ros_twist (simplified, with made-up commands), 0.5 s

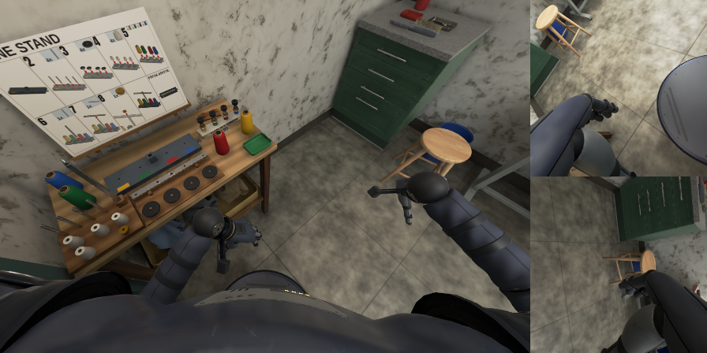R 404 -424 68, -26 -39 -88, 96 -20 -20, 96, tips 15 -12 123, 21 106 124, 4 106 125, -13 107 122, -28 104 102. L 268 97 -21, -13 25 -96, -34 90 28, 96, tips 15 12 123, 21 -106 124, 4 -106 125, -13 -107 122, -28 -104 102. Base. Head 3 58. Camera 119 4 654, 53 3 -85, 6 -100 0

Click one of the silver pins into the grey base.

right_twist: {linear: {x: 0.034, y: 0.047, z: 0.058}, angular: {x: 0.18, y: -0.12, z: -0.01}}
right_gripper: {position: 0.096}
right_thumb: {thumb_x: 0.000, thumb_y: 0.000, thumb_z: 0.000}
right_index: {index_x: 0.000, index_y: 0.000, index_z: 0.000}
right_middle: {middle_x: 0.000, middle_y: 0.000, middle_z: 0.000}
right_ring: {ring_x: 0.000, ring_y: 0.000, ring_z: 0.000}
right_little: {little_x: 0.000, little_y: 0.000, little_z: 0.000}
left_twist: {linear: {x: 0.000, y: 0.000, z: 0.000}, angular: {x: 0.00, y: 0.00, z: 0.00}}
left_gripper: {position: 0.096}
left_thumb: {thumb_x: 0.000, thumb_y: 0.000, thumb_z: 0.000}
left_index: {index_x: 0.000, index_y: 0.000, index_z: 0.000}
left_middle: {middle_x: 0.000, middle_y: 0.000, middle_z: 0.000}
left_ring: {ring_x: 0.000, ring_y: 0.000, ring_z: 0.000}
left_little: {little_x: 0.000, little_y: 0.000, little_z: 0.000}
cmd_vel: {linear: {x: 0.000, y: 0.000}, angular: {z: 0.000}}
head: {pan: 0.00, tilt: 0.00}
